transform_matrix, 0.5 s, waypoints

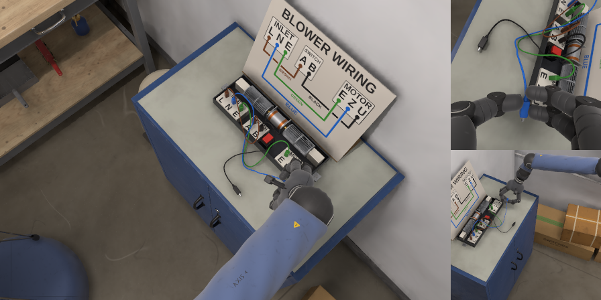R 890 -655 94, 33 34 -88, 92 9 38, 4, tips 0 -15 158, 15 9 160, -15 14 160. Base. Camera 536 -736 1184, 28 23 -93, 63 -77 0
matrix: -0.210 0.920 0.330 0.890 0.937 0.093 0.338 -0.655 0.280 0.380 -0.882 0.094; gripper: 0.004; thumb: 0.000 -0.015 0.158; index: 0.015 0.009 0.160; middle: -0.015 0.014 0.160
base: 0.000 0.000 0.000

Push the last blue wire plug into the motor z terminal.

matrix: 0.064 0.765 0.641 0.914 0.765 -0.450 0.460 -0.651 0.640 0.461 -0.614 0.119; gripper: 0.000; thumb: 0.000 -0.011 0.156; index: 0.015 0.005 0.158; middle: -0.015 0.009 0.158
